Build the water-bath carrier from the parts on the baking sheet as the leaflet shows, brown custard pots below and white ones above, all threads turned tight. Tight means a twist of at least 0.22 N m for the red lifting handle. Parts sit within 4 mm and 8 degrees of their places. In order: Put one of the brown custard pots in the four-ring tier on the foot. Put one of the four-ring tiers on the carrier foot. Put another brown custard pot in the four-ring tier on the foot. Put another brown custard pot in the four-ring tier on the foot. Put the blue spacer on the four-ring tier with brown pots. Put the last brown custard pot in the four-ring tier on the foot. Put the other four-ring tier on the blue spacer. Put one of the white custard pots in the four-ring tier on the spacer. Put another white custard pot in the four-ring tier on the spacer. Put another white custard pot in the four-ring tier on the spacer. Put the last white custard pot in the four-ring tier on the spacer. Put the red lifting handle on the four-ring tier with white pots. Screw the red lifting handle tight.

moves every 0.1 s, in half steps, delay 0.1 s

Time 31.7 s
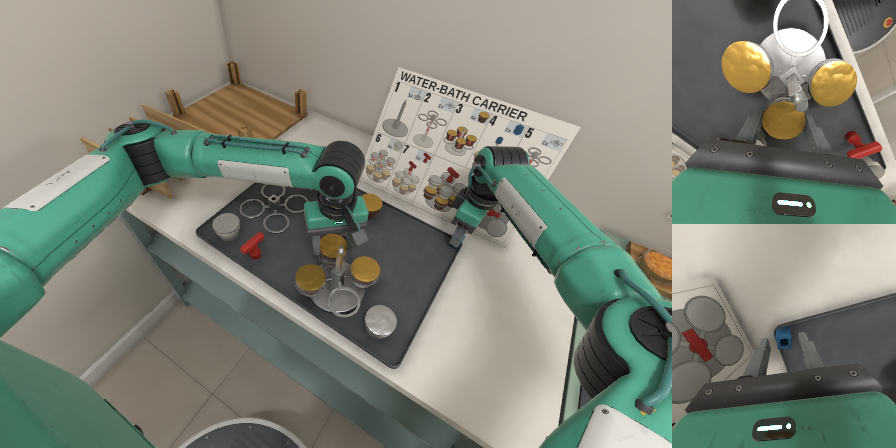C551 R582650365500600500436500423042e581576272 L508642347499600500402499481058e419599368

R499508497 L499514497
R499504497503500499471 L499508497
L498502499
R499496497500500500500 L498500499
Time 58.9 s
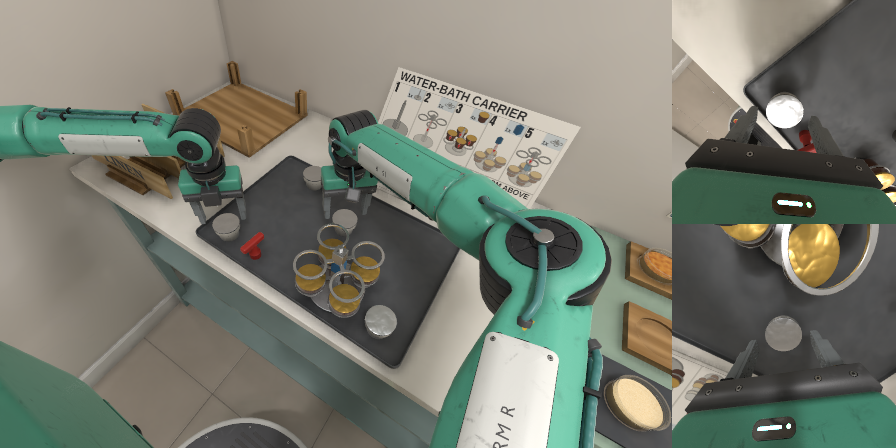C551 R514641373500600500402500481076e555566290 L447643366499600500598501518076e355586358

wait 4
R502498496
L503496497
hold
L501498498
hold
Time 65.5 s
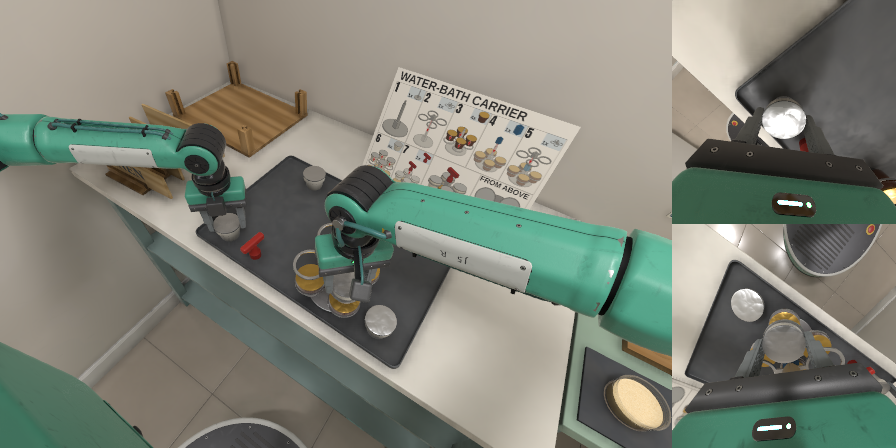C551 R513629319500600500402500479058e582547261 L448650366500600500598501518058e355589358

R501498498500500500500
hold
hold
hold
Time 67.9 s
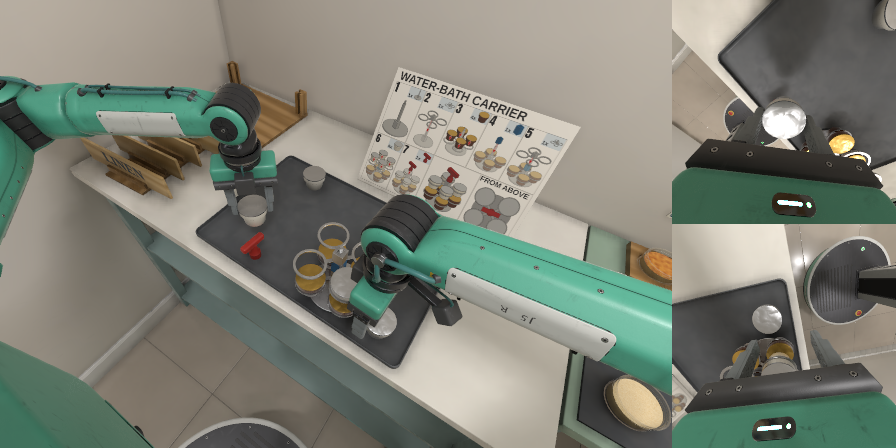C551 R524628305499600500449500414076e594552246 L469626360499600500598501518058e377580367

R509506484500476500500 L608458464
L610464463e619478507
L602474466e612482499
L593488469e596488494
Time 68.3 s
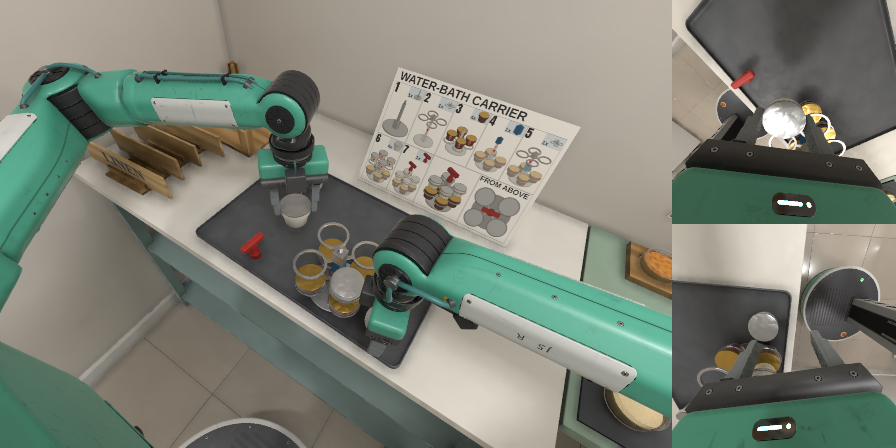C551 R527631301499600500468500405076e596555242 L492617352499600500598501519058e402575371

L567506477e573500493
R498498499 L541516485e544508495
L516520494500498500500e521514498
L503516497e509510500
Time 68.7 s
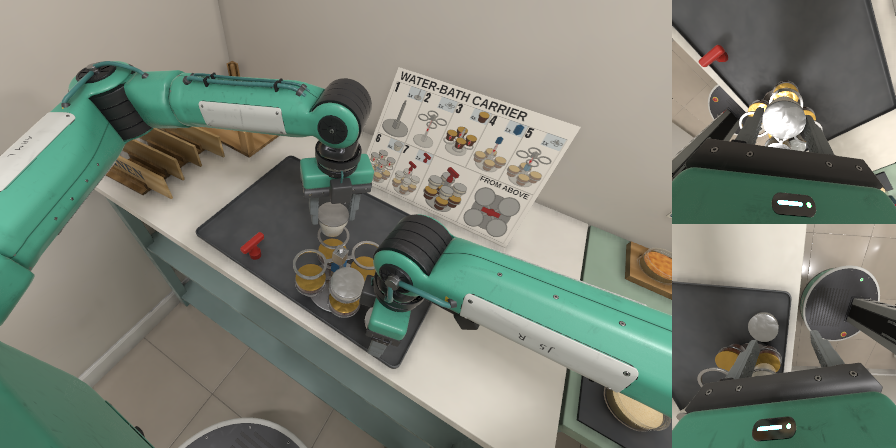C551 R527631301499600500468500405076e596555242 L508618347499600500598501519058e418574369

L498508499
hold
hold
hold
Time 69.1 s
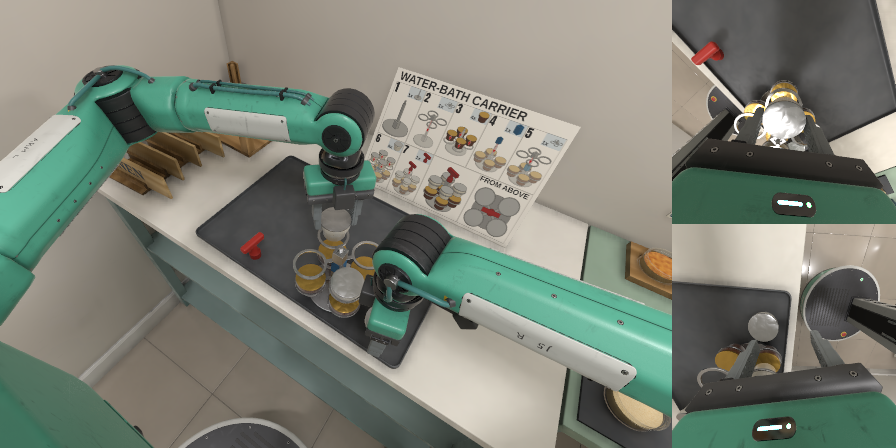C551 R527631301499600500468499405076e596555242 L508620347499600500598501519058e419575369

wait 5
R496498500 L496498498
L494498499
hold
hold
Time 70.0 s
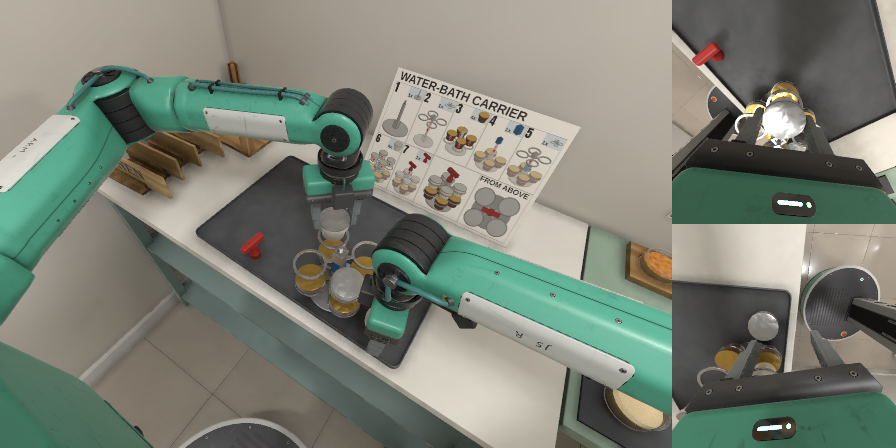C551 R526631301499600500468499405076e596555243 L508620348499600500598501520058e419576369

R499500497
hold
hold
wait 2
L500508500
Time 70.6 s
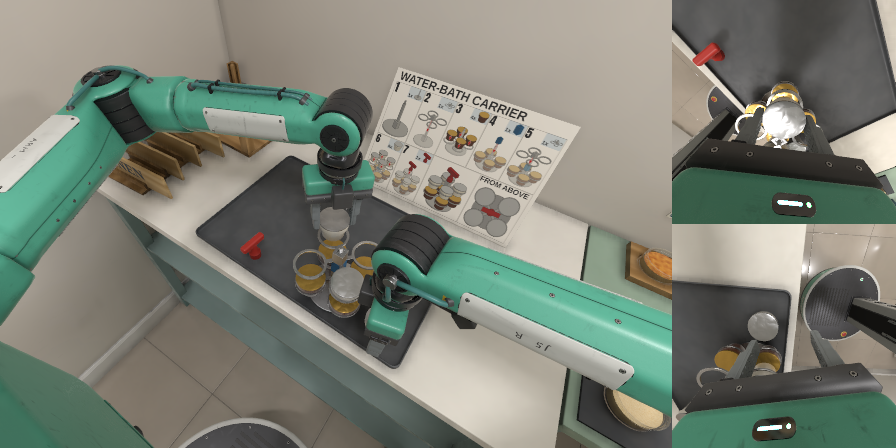C551 R526631301499600500468499405076e596555242 L508620347499600500598501519058e418576369

L500518500
L498528499
L498530499501500498500
L498528499
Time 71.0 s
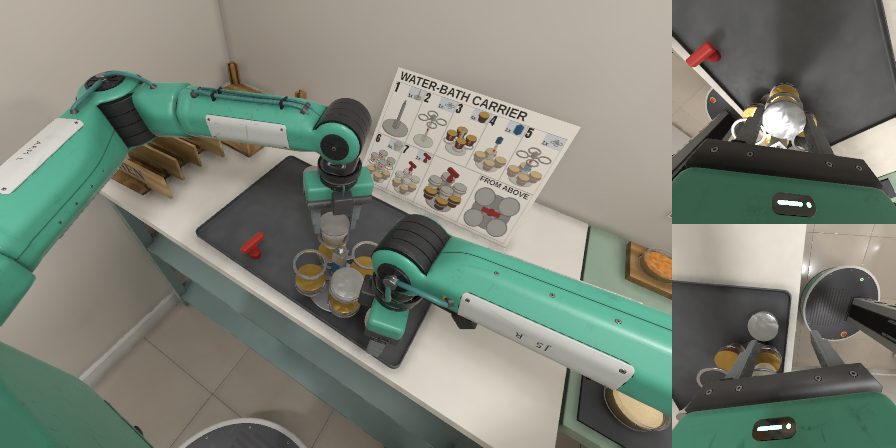C551 R526631301499600500468499405076e596555242 L508625348499600500598501519058e418578370

L499520497
L499512497
L499508497
L498504499
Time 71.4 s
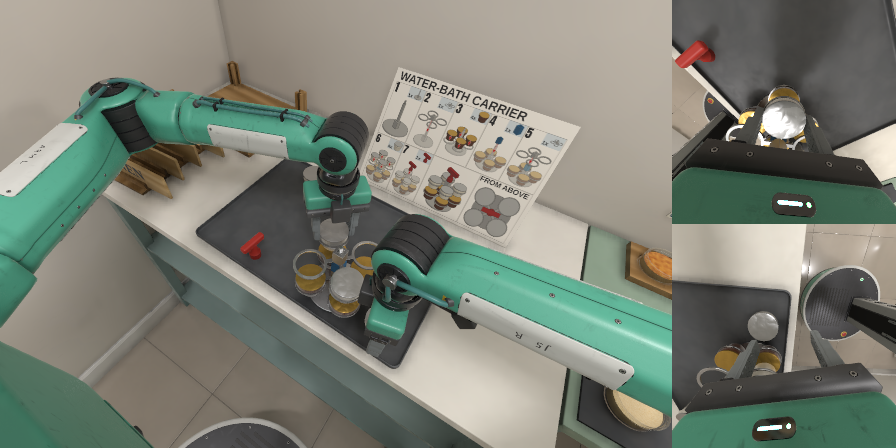C551 R526631301499600500468499405076e596555242 L508629348499600500598501519058e418580370

L498502499
hold
hold
L498500499500500500513
hold
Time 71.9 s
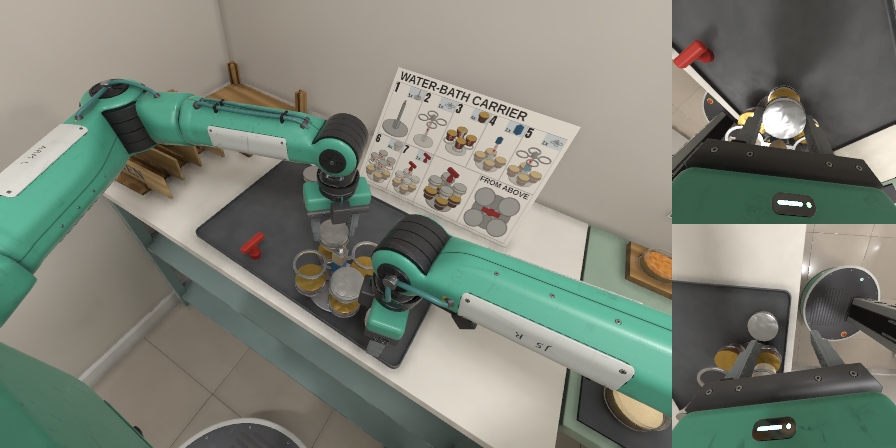C551 R526631301499600500468499405076e596555242 L508630348499600500598501519058e418581370

hold
hold
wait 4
R510512522501500498500 L499486497
R518526543 L497474503
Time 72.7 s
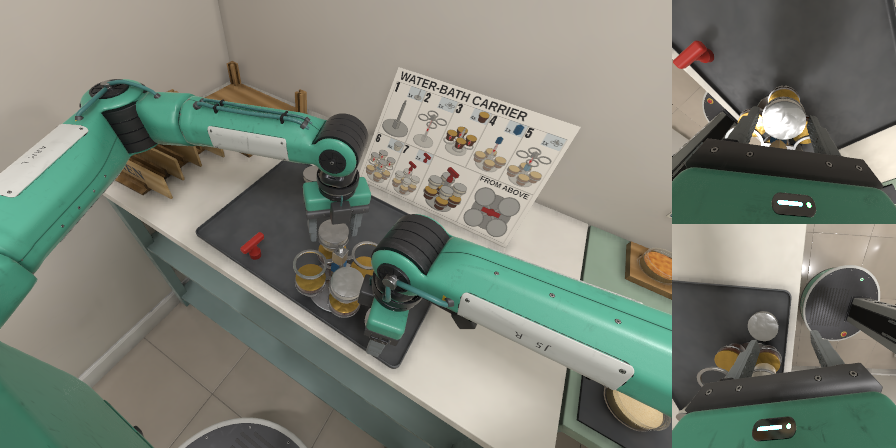C551 R527631302499600500468500405076e596555242 L508630348499600500598501519071e418581370

R519540546 L492464527500496500500
R513544534 L488464558500494500505
R507536518 L481476592500490500500e475486502
R502522505e495510511 L474496618500486500500e468496503
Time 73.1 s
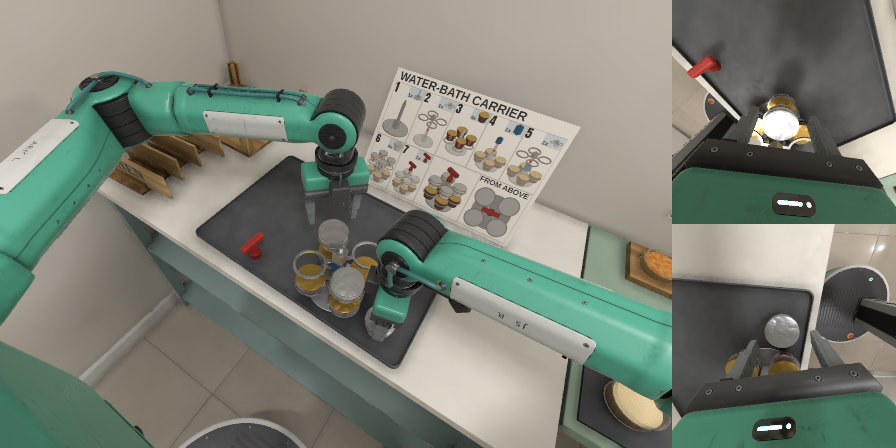C551 R530640311500600500468500405076e595560247 L506623356499600500598501522076e416578370

R498508499 L471512629500484500500e472508503
L471520629500486500500e479514502
L474530628500486500500e491518500
L475538627503486499500e500516500
